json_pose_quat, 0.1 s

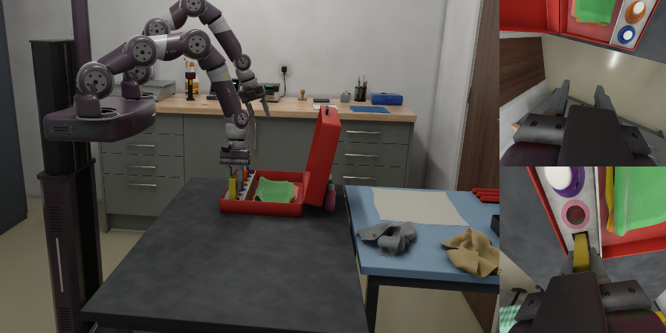R 460 -65 82, -1 -19 -98, 100 -2 0, 28. L 513 304 254, 33 9 -94, -94 3 -33, 49. Base. Camera 668 -1562 586, -10 96 -28, 99 11 1
{"right": {"position": [0.460, -0.065, 0.082], "rotation": [0.065, 0.712, 0.696, -0.069], "gripper": 0.028}, "left": {"position": [0.513, 0.304, 0.254], "rotation": [0.152, -0.690, 0.703, -0.088], "gripper": 0.049}, "base": [0.000, 0.000, 0.000]}

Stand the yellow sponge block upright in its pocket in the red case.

{"right": {"position": [0.460, -0.064, 0.077], "gripper": 0.025}}
